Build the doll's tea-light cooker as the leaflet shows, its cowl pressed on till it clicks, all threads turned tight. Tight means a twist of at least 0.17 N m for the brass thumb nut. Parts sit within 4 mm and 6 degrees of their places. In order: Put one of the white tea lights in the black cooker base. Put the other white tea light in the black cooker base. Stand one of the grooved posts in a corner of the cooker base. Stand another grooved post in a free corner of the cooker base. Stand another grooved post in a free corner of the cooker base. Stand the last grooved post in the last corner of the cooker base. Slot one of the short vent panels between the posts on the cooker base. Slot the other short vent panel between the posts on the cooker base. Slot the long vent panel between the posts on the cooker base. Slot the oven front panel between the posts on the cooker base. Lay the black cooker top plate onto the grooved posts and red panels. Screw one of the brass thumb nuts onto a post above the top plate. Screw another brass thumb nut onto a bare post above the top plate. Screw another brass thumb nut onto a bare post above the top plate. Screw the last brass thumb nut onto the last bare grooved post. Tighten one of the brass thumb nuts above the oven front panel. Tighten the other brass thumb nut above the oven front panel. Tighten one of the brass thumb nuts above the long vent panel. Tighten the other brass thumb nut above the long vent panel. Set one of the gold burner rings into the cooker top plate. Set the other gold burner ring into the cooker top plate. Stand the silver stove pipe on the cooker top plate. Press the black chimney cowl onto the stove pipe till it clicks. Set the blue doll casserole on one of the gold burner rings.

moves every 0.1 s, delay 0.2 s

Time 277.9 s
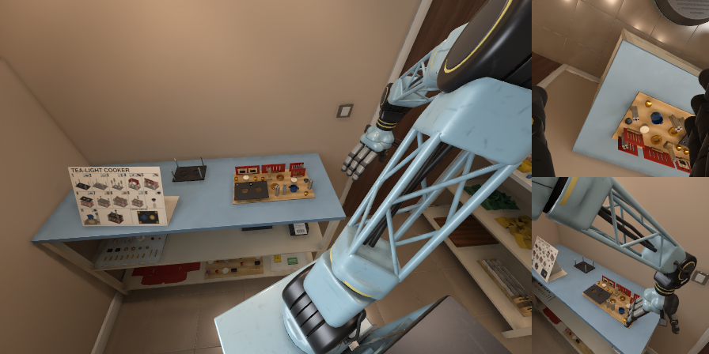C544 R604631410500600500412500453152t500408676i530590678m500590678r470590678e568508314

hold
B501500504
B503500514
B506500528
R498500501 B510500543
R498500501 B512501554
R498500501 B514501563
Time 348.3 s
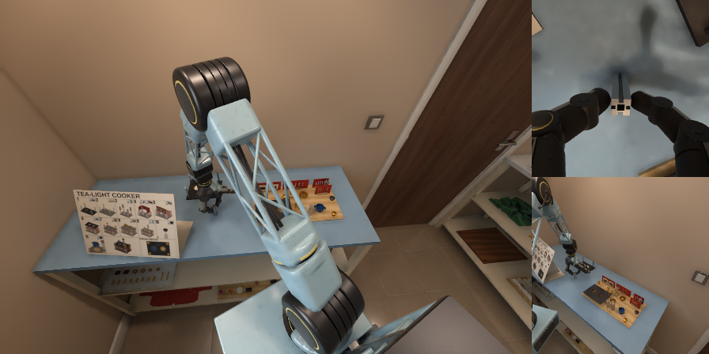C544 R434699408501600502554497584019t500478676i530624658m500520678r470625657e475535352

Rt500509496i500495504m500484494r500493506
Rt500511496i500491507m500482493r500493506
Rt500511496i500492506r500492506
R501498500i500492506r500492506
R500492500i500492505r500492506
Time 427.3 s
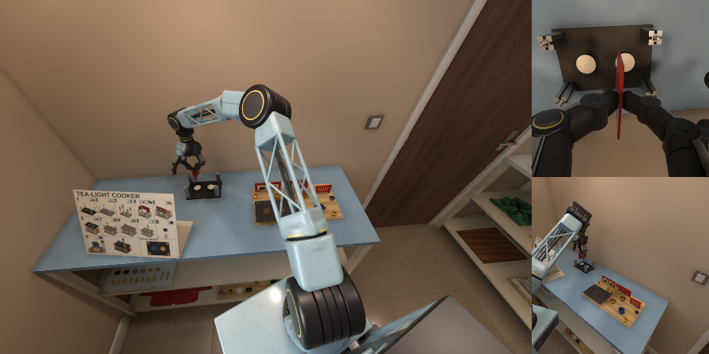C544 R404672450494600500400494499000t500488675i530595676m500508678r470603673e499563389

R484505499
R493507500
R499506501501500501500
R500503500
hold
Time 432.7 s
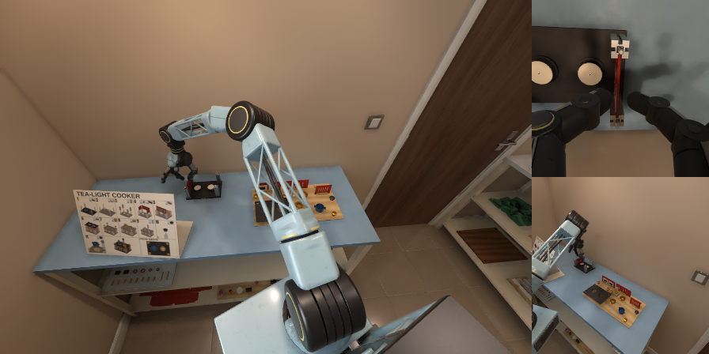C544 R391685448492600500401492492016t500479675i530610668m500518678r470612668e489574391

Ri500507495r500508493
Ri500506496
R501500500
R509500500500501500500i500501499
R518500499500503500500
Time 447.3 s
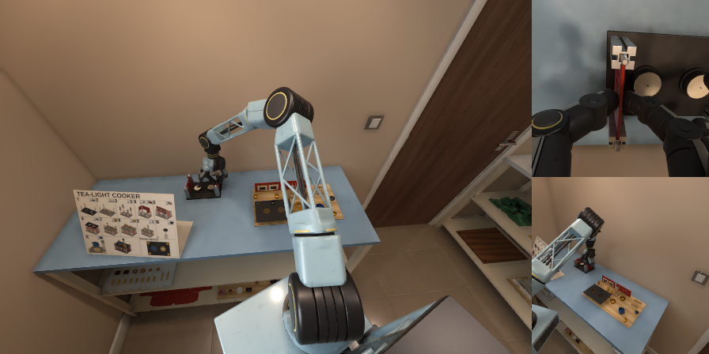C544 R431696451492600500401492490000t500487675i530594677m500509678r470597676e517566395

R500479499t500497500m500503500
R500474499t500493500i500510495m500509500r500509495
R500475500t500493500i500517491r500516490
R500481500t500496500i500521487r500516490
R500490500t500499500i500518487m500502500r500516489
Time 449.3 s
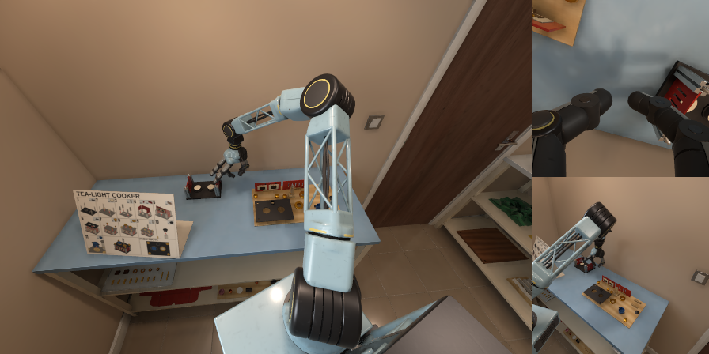C544 R463683451492600497412492453016t500479676i530624657m500519678r470624657e545557389

R553500500499476499500
R553500501500476499500
R553501501500476500500e539506489
R553501500499476500500e539508489
R553501500499476499500e538508488
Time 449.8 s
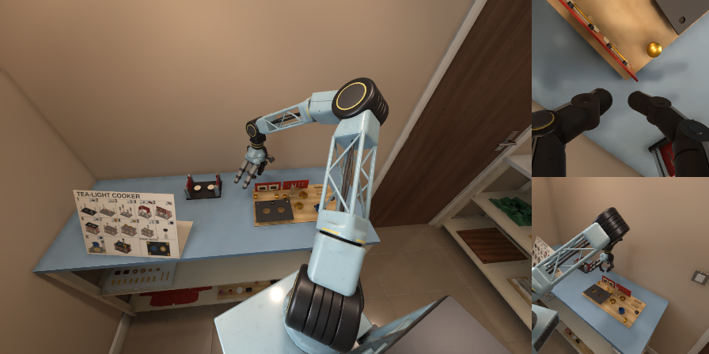C544 R491684452495600495440493420016t500479676i530625657m500519678r470624657e566558385

R552499501500477499500
R552500500500478499500
R552501500500480500500
R550501500500481500500e531507485
R545500500500483500500e528507486
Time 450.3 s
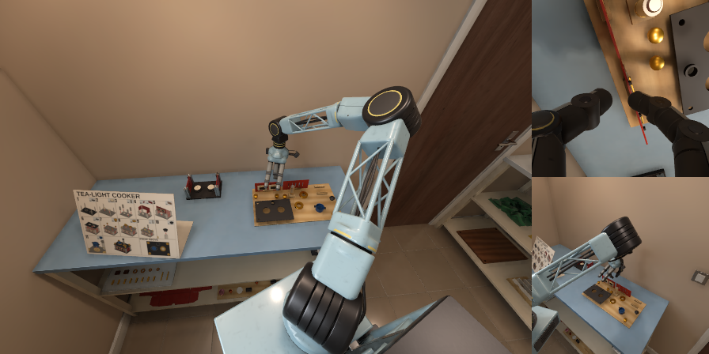C544 R518684452498600494478493403016t500479676i530625657m500519678r470624657e586561378

R540500500500486499500e523505487
R533500500500490499500
R527500500500492499500
R520500500500494500500
R514500500500496500500
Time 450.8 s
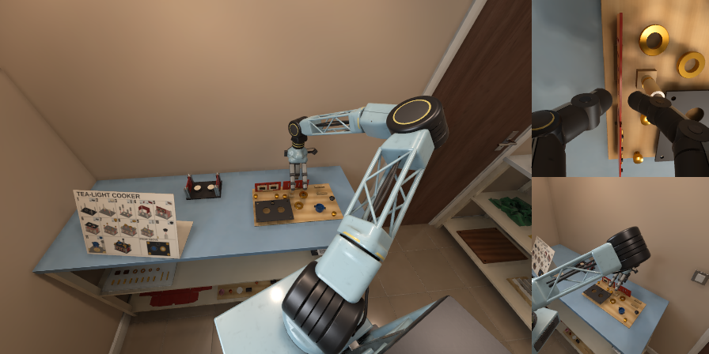C544 R539684452500600494505494400016t500479676i530625657m500519678r470624657e599564370

R507500500
hold
hold
R500506501
R499512502499501500500
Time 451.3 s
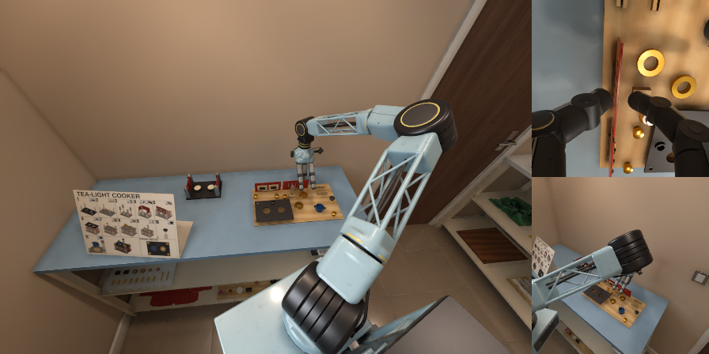C544 R547684452500600494513494401016t500479676i530625657m500519678r470624657e603564368

R499519503498502500500
R499521502498502499500
R500521500e499515510
R500518500499501500500
R501513500499501500500
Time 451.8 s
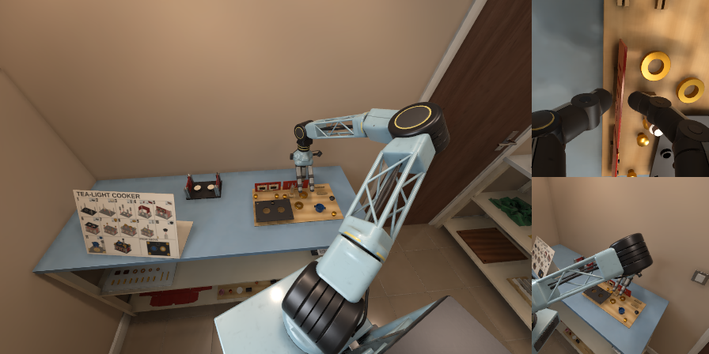C544 R547691453501600492511492401016t500479676i530625657m500519678r470624657e602569372

R500509500
R499504500
hold
hold
Rt500501500m500498500
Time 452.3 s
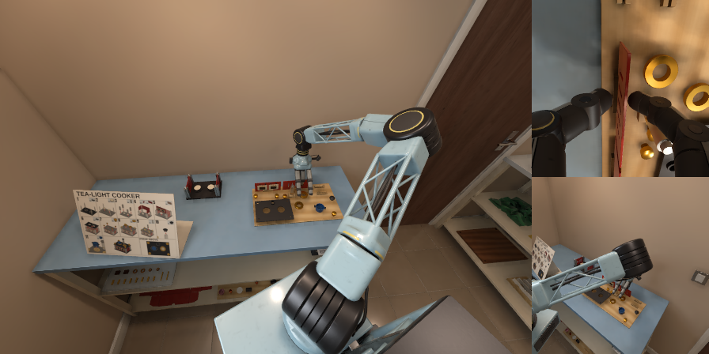C544 R547697453501600490510490401016t500479676i530625657m500519678r470624657e602573374

Rt500504500m500495500
hold
Rt500504500m500495500
Rt500504500m500495500
Rt500504500m500495500
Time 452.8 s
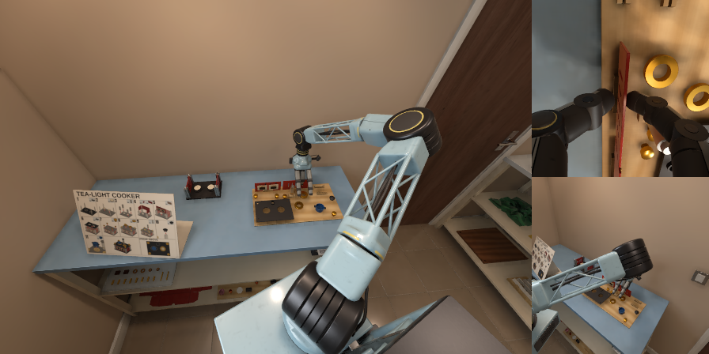C544 R547697453501600490510490401010t500482676i530625657m500515678r470624657e602573374

Rt500504500m500500499
Rt500504500m500501499
Rt500504500
Rt500504500
Rt500502499i500499501m500494498
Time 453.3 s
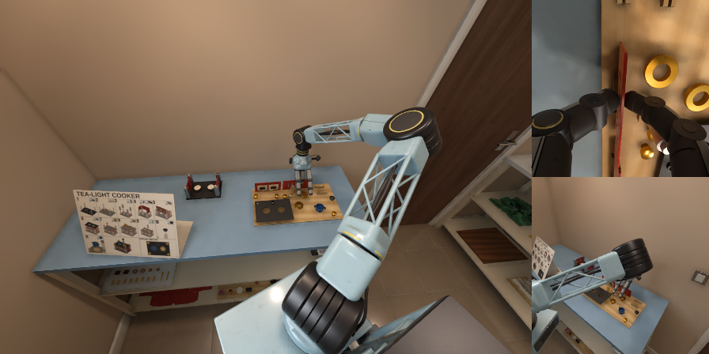C544 R547697453501600490510490401002t500487676i530625657m500513678r470624657e602573374

Rt500506497i500493506m500486495r500496503
Rt500510495m500479491r500493506
Ri500492506m500481491r500493506
R500498500t500511495i500492506m500481492r500492506
R500492500i500492506r500492506
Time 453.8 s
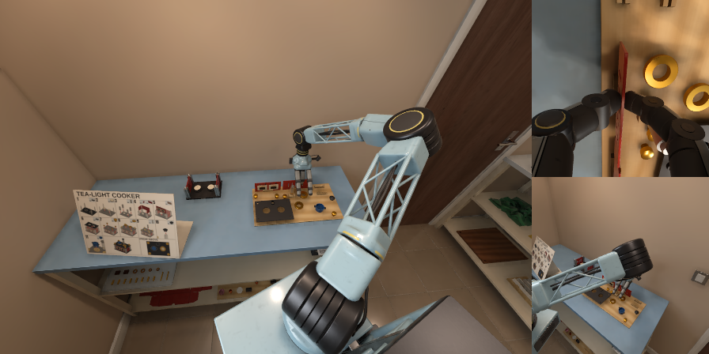C544 R547697453501600490510490401000t500490675i530619662m500511677r470620661e602573374

R500483500i500492505r500492506
R500471500i500492505r500492505
R499462500i500492505r500493505
R494455500i500492505m500482491r500495503e496479490
R486454501i500492504r500496502e493481492
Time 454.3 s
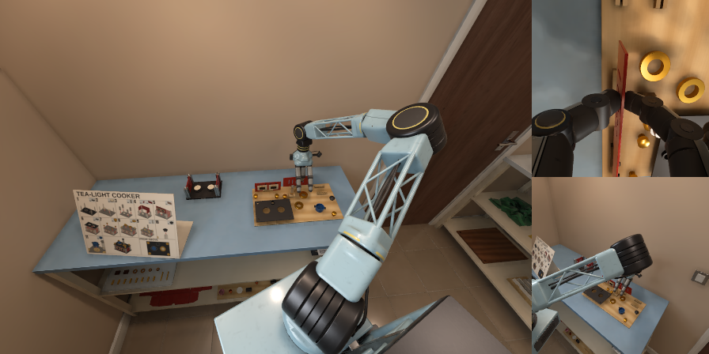C544 R547689453501600490510490401000t500490675i530607670m500510677r470607670e601569372

R470466502r500500499e484486502
R454481504i500496502r500498501e476493513
R444493504500500500500i500496502r500496502e471498520
R443498504r500494503e470501521
R444500504e469503521
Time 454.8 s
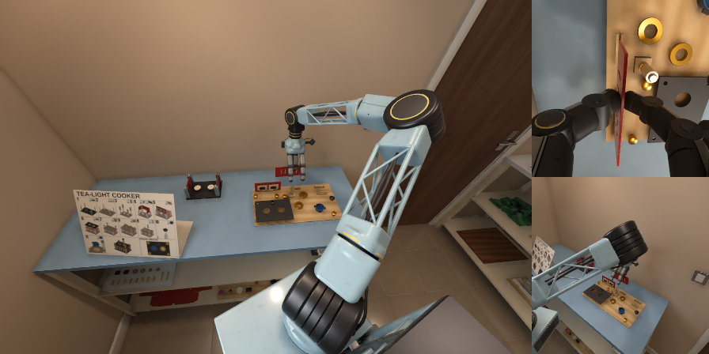C544 R533672454501600491510490401000t500490675i530597675m500510677r470603673e595560371

R444500504e469504520
R444500504501500500500r500497501e468505520
R444500504
R444499504501500501500r500497501
R444500504501500501500
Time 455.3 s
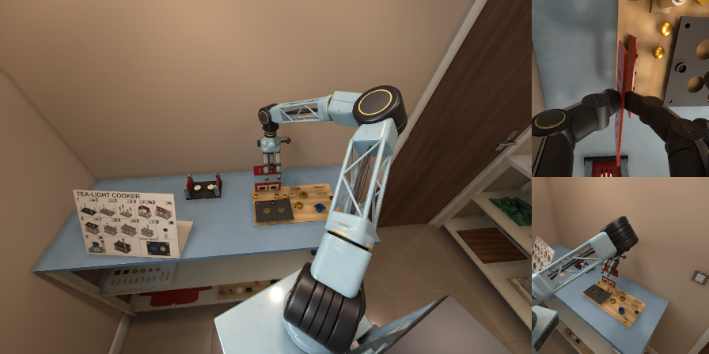C544 R506672456501600491509491401000t500490675i530595677m500510677r470597675e578562382

R444499504
R444500504e463509516
R444500504501500501500e463511515
R445500504e461510513
R444499504502500500500e459511512
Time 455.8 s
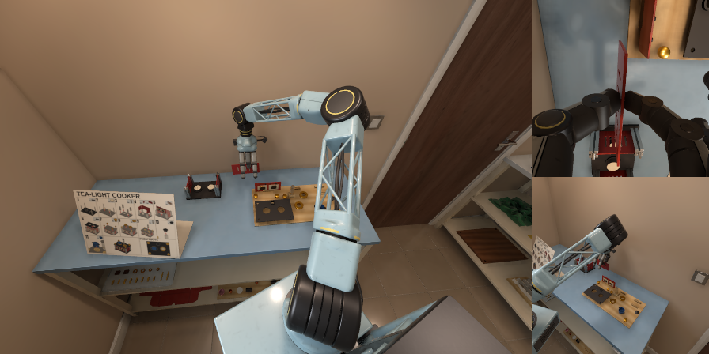C544 R474672459501600491509491401000t500490675i530595677m500510677r470595676e559565391

R443499504
R443499504
R444499504501500501500
R445500504
R447500503e457517505
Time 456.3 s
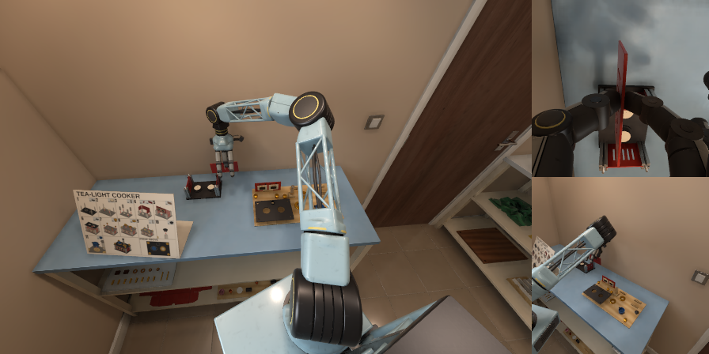C544 R445672461501600493509493401000t500490675i530595677m500510677r470595676e536572398

R451500503
R457499503
R465500503502500501500
R473502502
R484505501
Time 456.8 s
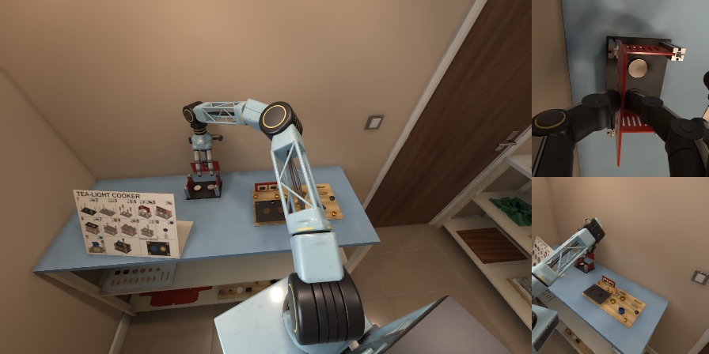C544 R420672462501600493509493401000t500490675i530595677m500510677r470595676e513580400

R493508500
R498506500
hold
R501500500
hold
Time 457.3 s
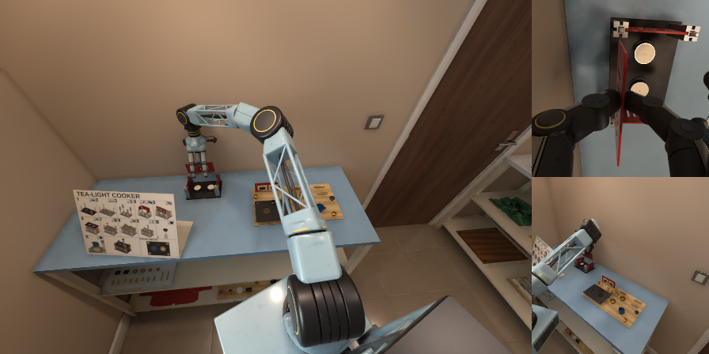C544 R413675463500600494509494401000t500490675i530595677m500510677r470595676e506584400

hold
hold
R501500500499500500500
R503500500498500501500
R504501501
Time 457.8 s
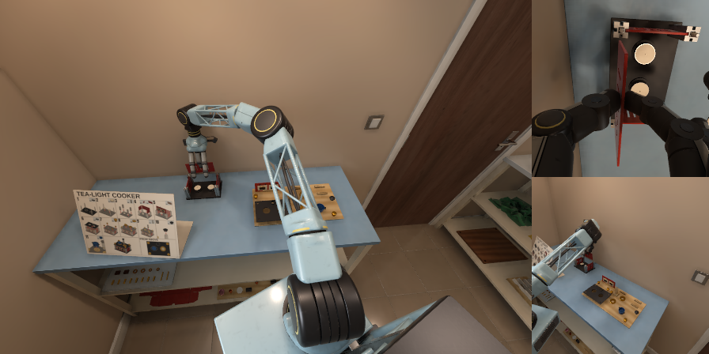C544 R414675463500600494509494401000t500490675i530595677m500510677r470595676e506583400

R504501501498501501500
hold
R501501500
R501503500
R501506500
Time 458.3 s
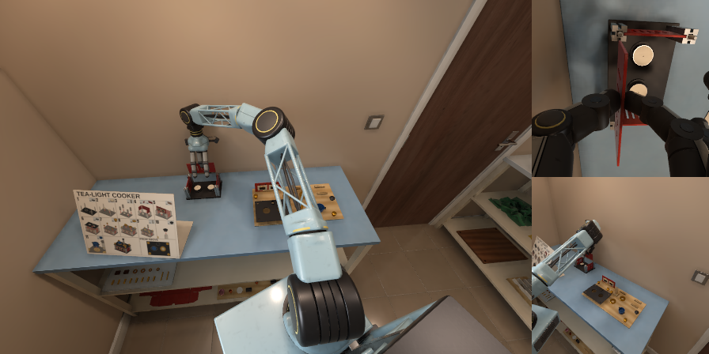C544 R415675463499600491508492401000t500490675i530595677m500510677r470595676e507585401

R500507500
R500506500
R500505500
R500505500
R500504500
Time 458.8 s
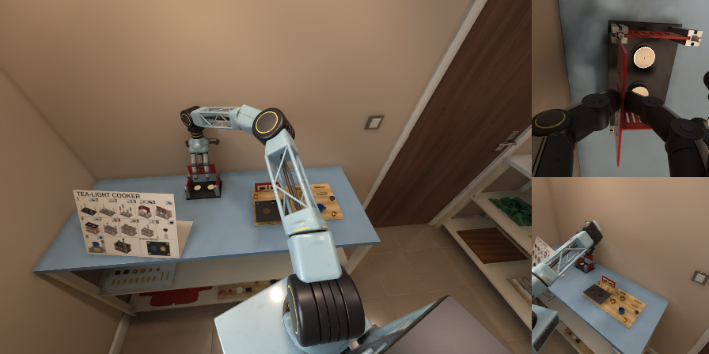C544 R415678463499600491508492401000t500490675i530595677m500510677r470595676e507586401

R500503500
hold
hold
hold
R500504499
